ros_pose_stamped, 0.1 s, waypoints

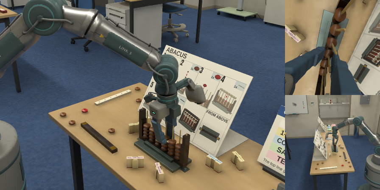R 606 -341 77, 11 2 -99, 98 18 12, 23. Base. Camera 54 -1127 709, 44 78 -45, 87 -49 1
pose: {position: {x: 0.6061, y: -0.3414, z: 0.0769}, orientation: {x: 0.640, y: 0.766, z: 0.045, w: 0.036}}
gripper: {position: 0.0229}
base: {forward: 0.0000, left: 0.0000, turn_left: 0.000}

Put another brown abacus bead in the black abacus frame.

pose: {position: {x: 0.6061, y: -0.3412, z: 0.0674}, orientation: {x: 0.641, y: 0.765, z: 0.045, w: 0.037}}
gripper: {position: 0.0128}
base: {forward: 0.0001, left: -0.0002, turn_left: 0.001}
